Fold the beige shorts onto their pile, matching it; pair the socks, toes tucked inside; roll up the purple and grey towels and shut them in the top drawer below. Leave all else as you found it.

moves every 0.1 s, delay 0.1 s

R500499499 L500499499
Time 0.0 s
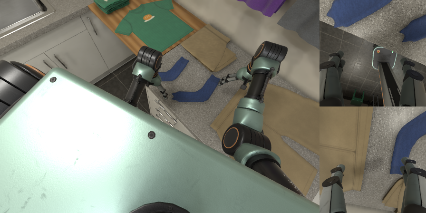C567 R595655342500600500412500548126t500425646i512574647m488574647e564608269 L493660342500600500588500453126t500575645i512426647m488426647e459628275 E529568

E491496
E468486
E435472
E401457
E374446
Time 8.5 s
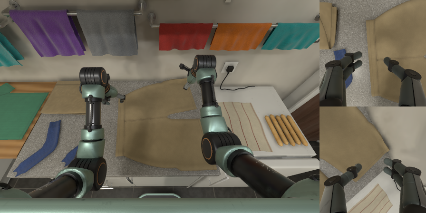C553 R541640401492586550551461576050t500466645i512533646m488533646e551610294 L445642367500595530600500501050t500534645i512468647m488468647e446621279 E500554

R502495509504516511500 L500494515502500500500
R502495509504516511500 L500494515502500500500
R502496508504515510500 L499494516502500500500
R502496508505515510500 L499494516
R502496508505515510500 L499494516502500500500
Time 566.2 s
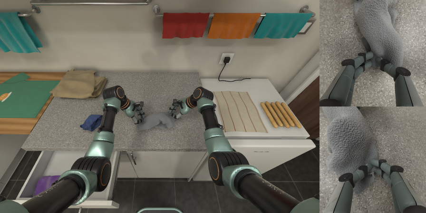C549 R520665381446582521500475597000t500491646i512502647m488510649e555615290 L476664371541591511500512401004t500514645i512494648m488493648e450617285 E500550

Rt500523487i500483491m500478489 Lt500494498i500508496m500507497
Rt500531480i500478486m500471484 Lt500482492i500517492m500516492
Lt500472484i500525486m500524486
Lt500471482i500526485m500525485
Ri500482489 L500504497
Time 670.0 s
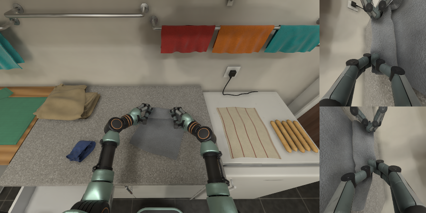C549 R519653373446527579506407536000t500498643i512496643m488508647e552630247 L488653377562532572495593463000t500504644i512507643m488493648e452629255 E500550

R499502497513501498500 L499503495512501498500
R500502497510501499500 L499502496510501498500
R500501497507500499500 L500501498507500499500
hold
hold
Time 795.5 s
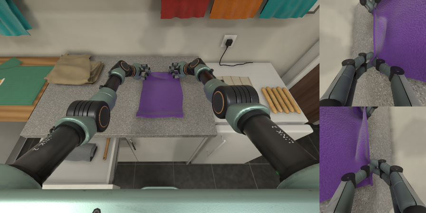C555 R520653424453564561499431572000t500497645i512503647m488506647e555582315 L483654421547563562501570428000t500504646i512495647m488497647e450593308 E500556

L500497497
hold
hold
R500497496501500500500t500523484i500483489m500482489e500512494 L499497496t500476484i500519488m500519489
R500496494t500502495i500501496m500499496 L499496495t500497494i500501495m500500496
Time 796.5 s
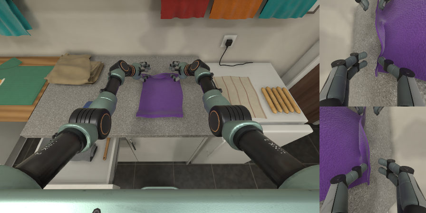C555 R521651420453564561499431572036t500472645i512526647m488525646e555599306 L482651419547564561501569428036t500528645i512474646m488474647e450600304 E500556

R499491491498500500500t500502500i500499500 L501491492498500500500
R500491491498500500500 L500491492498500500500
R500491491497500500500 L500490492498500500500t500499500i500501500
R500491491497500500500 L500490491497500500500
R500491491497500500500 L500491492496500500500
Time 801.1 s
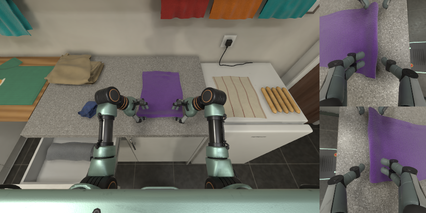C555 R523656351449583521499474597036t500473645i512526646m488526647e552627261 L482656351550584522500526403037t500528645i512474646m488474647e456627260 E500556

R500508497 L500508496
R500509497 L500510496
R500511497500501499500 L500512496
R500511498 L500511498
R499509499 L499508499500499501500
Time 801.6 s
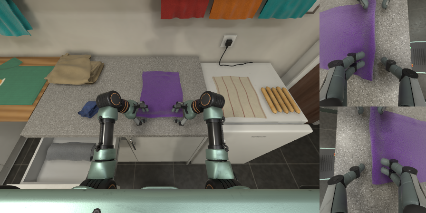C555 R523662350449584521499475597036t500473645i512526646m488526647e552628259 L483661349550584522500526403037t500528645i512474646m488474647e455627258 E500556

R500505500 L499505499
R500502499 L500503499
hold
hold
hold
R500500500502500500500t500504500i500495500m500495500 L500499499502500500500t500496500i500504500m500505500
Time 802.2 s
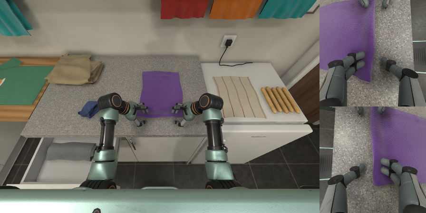C555 R523663350450584521499475597036t500473645i512526646m488527647e552628259 L482663349549584523501525403037t500528645i512474646m488474647e455627258 E500556

R500500500504500500500 L500499500503500500500
R500500500504500500500t500504500i500495500m500495500 L500499500504500500500t500496500i500504500m500505500
R500500500504500500500t500504500i500495500m500495500 L500499501504500499500t500496500i500504500m500505500
R500500501504500500500t500504500i500495500m500495500 L500499500504500499500t500496500i500504500m500505500
R500499501504500500500t500504500i500495500m500495500 L500499501504500500500t500496500i500504500m500505500
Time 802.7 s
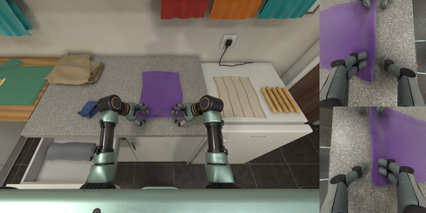C555 R523664351449582527499468595022t500480645i512519646m488520647e552628256 L482663350549582528501531405024t500521645i512480646m488481647e455628255 E500556

Rt500504501i500495500m500495500 Lt500496500i500504500m500505500
R500498500t500504501i500495500m500495500 L500499500t500496500i500504500m500505500
R500498501t500504500i500495500m500495500 L500498500t500496500i500504500m500505500
Rt500505500i500495500m500494500 L500498501t500496500i500504500m500505500
R500499501t500506500i500495500m500494500 L500498501t500496500i500504500m500505500
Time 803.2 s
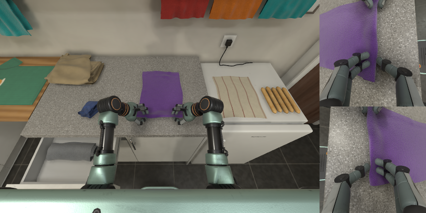C555 R523663351449581528499467594010t500486646i512512647m488513647e552628256 L482663351549582530501533406012t500515645i512485646m488488647e455628255 E500556

Rt500505500i500495500m500494500 Lt500496500i500504500m500506500
R500499500t500505500i500495500m500493499 L500499500t500496500i500504500m500506499
R500499500t500505500i500495500m500493499 L500499501t500496500i500504500m500506499
Rt500505500i500495500m500493499 Lt500496500i500504500m500506499
Rt500506500i500495500m500493499 Lt500496500i500505500m500505500
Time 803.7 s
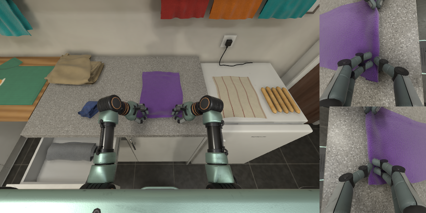C555 R523663352449581528499466594000t500492646i512505647m488508648e552628257 L482663352549582530501533406000t500510645i512491646m488494647e455628256 E500556

Rt500505499i500497500m500497499 Lt500495500i500505500m500505500
Rt500514493i500490495m500487494 Lt500495500i500505500
Rt500525485i500482490m500477488 Lt500494500i500505500m500505499
Rt500532478i500477486m500470484 Lt500493499i500505500
Lt500486493i500509496m500515494
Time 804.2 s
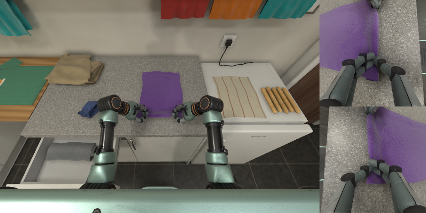C555 R523663352449581529499466594000t500496645i512497644m488507648e552628257 L482663352549582530501533406000t500506647i512497647m488494649e455628256 E500556

Rm500471484 Lt500474484i500518490m500524487
Lt500468477i500524485m500529482
Lt500472480m500523485
hold
Lt500478484i500518489m500519488
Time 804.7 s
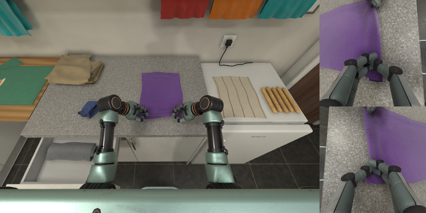C555 R523663352449581528499466594000t500496645i512497644m488507648e552628257 L482663352549582530501533406000t500497642i512503644m488504644e455628256 E500556

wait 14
R500499499t500527481i500484490m500473485 L500499499t500479485i500517490m500517489
R500497499t500514490i500496496m500486492 L500497499t500493494i500504496m500504496
R500496499t500491498i500516501m500506497 L500496499t500515501i500484501m500484501
R499495500t500480500i500526502m500517499 L500495499t500526503i500476502m500478502
R499494500t500476502i500524503m500519500 L500494499t500526504i500479503
R500494499i500516502 L500494499t500523505i500480503m500478504
R500495499t500493500m500506500 L500495499t500510501m500487501
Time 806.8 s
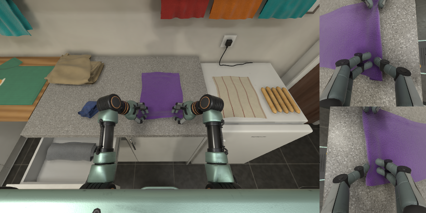C555 R523661352449581528499467594028t500476645i512521646m488522646e552628257 L482661352549582530501533406019t500520645i512482646m488485645e456628256 E500556

R500495499499500501500t500499500m500501500 L500495499499501500500m500492501
R500495498497500501500t500501500 L500496498497501500500i500498500
R501497497496500500500 L500497497496500500500
R500498496496499500500 L500498496496500500500
R500498495496499500500 L500498496496500500500
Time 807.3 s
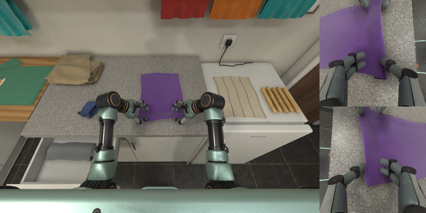C555 R523660351449582525499471596035t500473645i512525647m488525646e553628259 L482659351549583526501529404034t500527645i512475646m488475647e455627258 E500556

R500498495497500500500 L500498496497500500500
R500499497 L500499497498500500500
R499499498499500500500 L500499498
hold
R500499499
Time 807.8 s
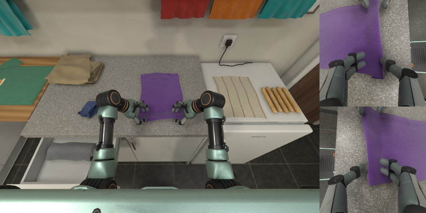C555 R523659350449583521499474597034t500473645i512525647m488525647e552627260 L482659350549584522500526403034t500527645i512475646m488475647e455627259 E500556

hold
hold
L500499497500500499500
R500499498 L501499494
R500500498 L501500491500500498500
R500500497 L501501489500500498500
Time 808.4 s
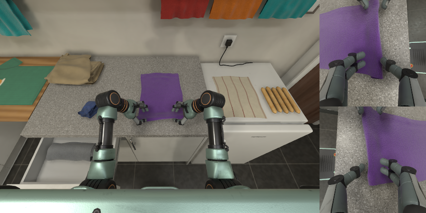C555 R523659350449583521499475597034t500473645i512525647m488525647e553628259 L483659349550583522501525403034t500527645i512475646m488475647e455628257 E500556

R500502497501500501500 L500503489501501497500
R500504497 L500504491501501497500
R500508497 L500507494
R500509498 L500509497500500499500
R500508499 L500508499
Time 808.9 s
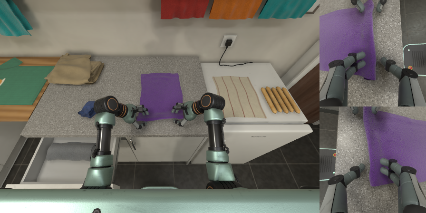C555 R523662349448583522499474596034t500473645i512525647m488525647e553628258 L483662345554581523501526403034t500527645i512475646m488475647e453629253 E500556

R500505499 L500505499
hold
R501502499
R501502500
hold
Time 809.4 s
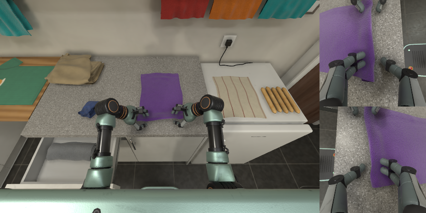C555 R523664349448583522499474597033t500475645i512525647m488525647e553628258 L483664345554581523501526403034t500526645i512475646m488475647e453629253 E500556

Rt500499501
Lt500500501
L501500500
Rt500498501 L501501501
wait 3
R500502500506500500500t500504500i500495500m500495500 L500500501507500500500t500495500i500505500m500505500
R501501500512500500500t500505500 L500500501512500500500
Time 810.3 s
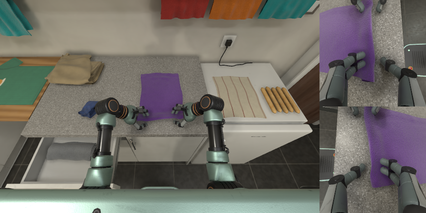C555 R523663350448582522499473596033t500474645i512525647m488525647e554628257 L483664346554581523501526404034t500526646i512475646m488475647e453629253 E500556

R501502500512500499500i500495500m500495500 L500500500512500500500t500495500i500505500m500505500
R500502501510500499500t500504500i500495500m500495500 L500500501510500500500t500495500i500505500m500505500
R499502502509500500500t500504501i500495500m500495500 L501500502510500500500t500495500i500505500m500505500
R499502502510501500500t500503501i500495500m500495500 L501501501510500500500t500495500i500505500m500505500
R500501501512501500500t500503501i500495500m500495500 L500500500511500500500t500496500i500505500m500505500
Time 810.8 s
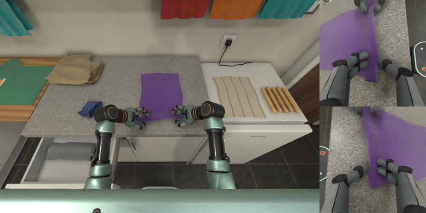C555 R523664351448577537499456590016t500484645i512517647m488517647e553629249 L483664347554575538501545411017t500517645i512483647m488483647e454629245 E500556

R500501500513500500500t500503501i500495500m500495500 L500500500512500500500t500496500i500505500m500505500
R500501500513500500500t500503501i500495500m500495500 L500500500513500500500t500496500i500505500m500506500
R500502500512500500500t500504501i500495500m500495500 L500500500512499500500t500496500i500505500m500506500
Rt500504500i500495500m500495500 L500501500507499500500t500496500i500505500m500506500
R500501500503500500500t500505500i500494500m500495500 L500501500503500500500t500495500i500505500m500506500
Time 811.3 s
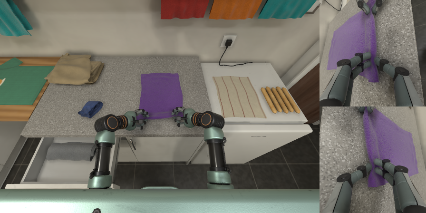C555 R523664351448568552499439579002t500491645i512510647m488511647e552629241 L483664347554566553501562421003t500511645i512490647m488491647e455629237 E500556

R500500500t500505500i500494500m500494500 Lt500495500i500505500m500506499
Rt500506499i500493499m500493499 Lt500495500i500505500m500508499
Rt500501499i500492499m500492499 Lt500494500i500505500m500505499
Rt500508497i500492497m500492497 L500499498t500497499i500503500
Rt500520490i500484492m500483492 Lt500485492i500509495m500515493
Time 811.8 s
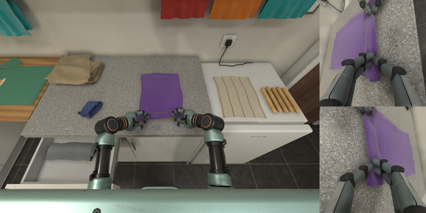C555 R523664352448567553499438578000t500491647i512506649m488508649e552629241 L483664347554565553501563422000t500508647i512496647m488492649e454629237 E500556

Rt500531481i500476486m500475486 Lt500474484i500518490m500524487
Ri500476486m500475486 Lt500467478i500523486m500531483
Rt500531479i500476485m500474485 Li500520488
Rt500532478i500475485m500473484 L500499499
R500497499 L500497499
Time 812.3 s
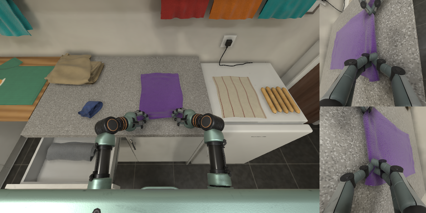C555 R523664351448567553499438578000t500494646i512503647m488507648e552629241 L483664347554565553501563422000t500506646i512503644m488493648e454629237 E500556

R500494499t500531479 L500493499
R500489499500499501500 L500489499
R500486499i500477486 L500486500
R500484499i500486490m500473485 L500484501
R500485499501500501500 L500485502501500500500
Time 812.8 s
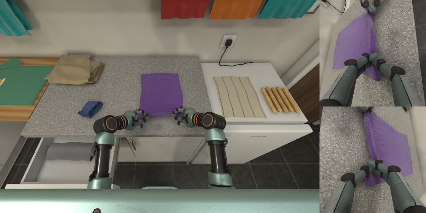C555 R523660351447567552499438578000t500496645i512495643m488507647e552629241 L483660347554565553501563422000t500506646i512503644m488493648e455629237 E500556

R500484500502500501500 L500485502
R501486500 L500486502
R500485500501499501500 L500485503
R500486500 L500486503
R500488500501499501500 L500488502501500500500
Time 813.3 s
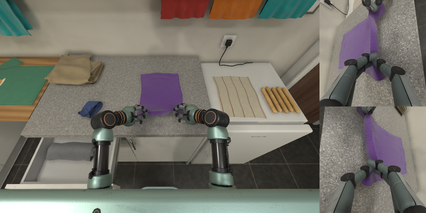C555 R523653351446565553500436577000t500496645i512495643m488507647e553629242 L483652349554565554501563423000t500506646i512503644m488493648e456629240 E500556

R501492500i500486491 L500492501
R501495499 L500495500m500530483
hold
hold
hold
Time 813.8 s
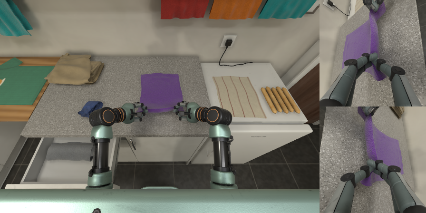C555 R523650352445564553500436577000t500496645i512495643m488507647e553629243 L483650350554565554501564423000t500505646i512503644m488493648e456629241 E500556

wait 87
R500494499 L500494499
R500489499501499501500 L499489500500501499500
R500482499 L500483500
R500479499500499501500 L500479501501501499500
R500477499500498502500 L500477501501501498500
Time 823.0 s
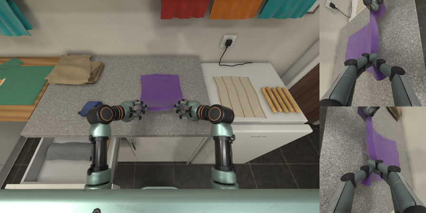C555 R523644352444563553500435576000t500496645i512495643m488507647e554629244 L483644350555564554501564423000t500505646i512503644m488493648e456629243 E500556

R500477499501498502500 L499476500501502498500
R500477499501498502500 L500477500500502498500
R500476499 L500476500501502498500
R500476499500499502500 L500477499
R500477499501499502500 L500477499501501498500
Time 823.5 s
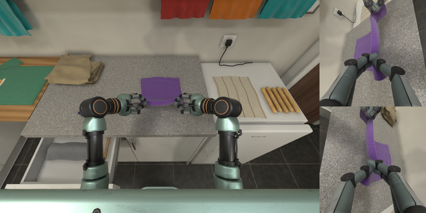C555 R523632352440561552500435576000t500496645i512495643m488507647e556629249 L483632351559561553501565424000t500505646i512503644m488493648e454629247 E500556

R500477498501498502500 L500477499500502498500
R500477498501498502500 L500477499501502498500
R500477498501498502500 L500477499501502498500
R500477498501498502500 L500477498501502498500
R501477497501498502500 L500476498501502498500
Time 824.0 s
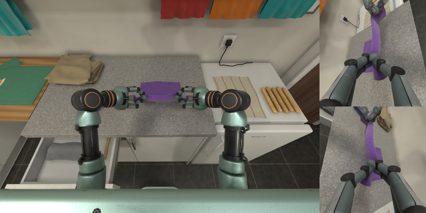C555 R523620351436558551500434575000t500496645i512495643m488507647e560629254 L483620351562558552501566425000t500505646i512503644m488493648e451629253 E500556

R501478496501498502500 L500477497501502498500
R500476496501498502500 L499477497501502498500
R500477496501498502500 L499478497501502498500
R500477497501498502500 L500477498501502498500
R500478496501498502500 L500477498501502498500
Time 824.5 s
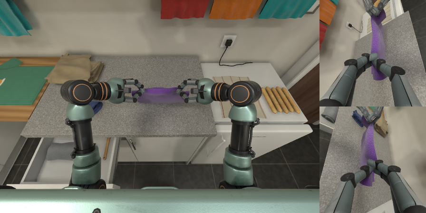C555 R523609350433555550499432574000t500496645i512495643m488507647e564628260 L483608350566556551500567426000t500505646i512503644m488493648e446628260 E500556

R500477496501498502500 L500477497501502497500
R500477496501498502500 L500477496501502498500
R500477496502498502500 L500477496501502498500
R500477495502498502500 L500477496502502498500
R500477495502498503500 L500477496502502498500
